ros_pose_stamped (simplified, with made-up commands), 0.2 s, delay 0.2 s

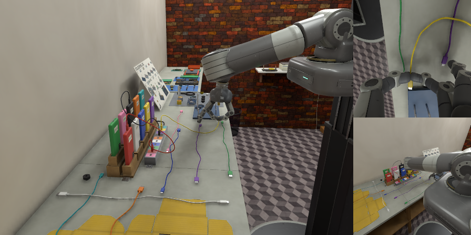R 358 -396 828, 7 -2 -100, 98 -17 7, 0, tips 0 -14 158, 30 96 175, 0 5 160, -30 102 174. Base. Camera 583 951 1338, 0 -94 -34, -100 1 -1
pose: {position: {x: 0.3583, y: -0.3963, z: 0.8279}, orientation: {x: 0.765, y: 0.643, z: 0.020, w: 0.027}}
gripper: {position: 0.0000}
thumb: {thumb_x: 0.0000, thumb_y: -0.0141, thumb_z: 0.1578}
index: {index_x: 0.0303, index_y: 0.0963, index_z: 0.1751}
middle: {middle_x: 0.0000, middle_y: 0.0048, middle_z: 0.1605}
ring: {ring_x: -0.0303, ring_y: 0.1018, ring_z: 0.1741}
base: {forward: 0.0000, left: 0.0000, turn_left: 0.000}

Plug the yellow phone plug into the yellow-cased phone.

pose: {position: {x: 0.3584, y: -0.3963, z: 0.8296}, orientation: {x: 0.765, y: 0.643, z: 0.021, w: 0.027}}
thumb: {thumb_x: 0.0000, thumb_y: -0.0070, thumb_z: 0.1536}
index: {index_x: 0.0303, index_y: 0.1006, index_z: 0.1738}
middle: {middle_x: 0.0000, middle_y: -0.0062, middle_z: 0.1533}
ring: {ring_x: -0.0303, ring_y: 0.1071, ring_z: 0.1715}
base: {forward: -0.0001, left: 0.0000, turn_left: 0.000}
